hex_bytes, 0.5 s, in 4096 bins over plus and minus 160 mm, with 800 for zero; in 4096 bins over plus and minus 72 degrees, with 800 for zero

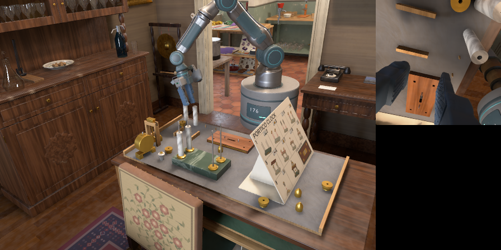R -14 605 1474, 27 94 -20, 62 -1 78, 39. Base. Camera 796, -3 45 89, 100 6 0

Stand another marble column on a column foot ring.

9D8B0E8D5815828807907800800800
